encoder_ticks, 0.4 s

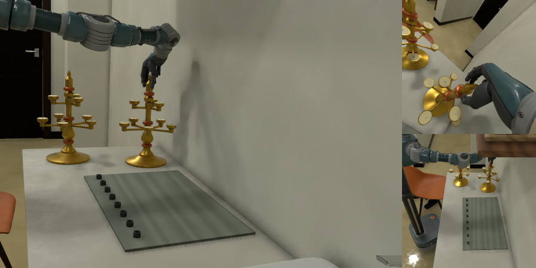R joints 78 34 -63 35 103 -80 -71, 699 -264 321, 0 1 -100, 39 92 1, 36, tips 15 21 124, 24 73 125, 6 73 125, -10 40 66, -21 39 59. Torso joints 831. Base. Camera -601 -1403 495, 81 55 -20, 57 -82 7
2933,2430,1336,2448,3216,1142,1245,36,15,21,124,24,73,125,6,73,125,-10,40,66,-21,39,59,831,0,0,2048

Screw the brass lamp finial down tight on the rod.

2921,2452,1336,2495,3208,1171,1293,25,15,27,124,24,64,126,6,67,125,-10,40,66,-21,39,59,831,0,0,2048
